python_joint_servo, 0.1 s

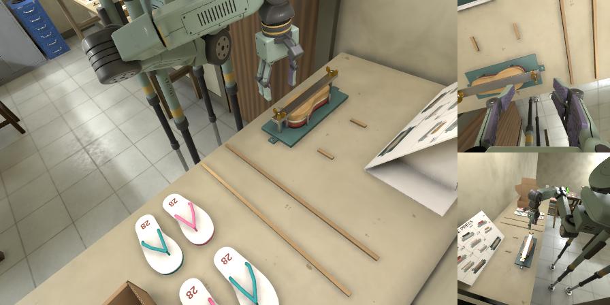R joints 76 113 -58 131 -52 97 79, 517 -3 190, 0 0 -100, -27 -96 0, 70. Torso joints 618. Base. Camera 917 -437 632, -57 33 -76, 66 74 -17
arm.servo_j([1.328, 1.964, -1.015, 2.282, -0.914, 1.688, 1.380])
arm.gripper.move(0.070)
torso.move(0.618)
base.move(0.000, 0.000, 0.000)

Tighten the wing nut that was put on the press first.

finish()
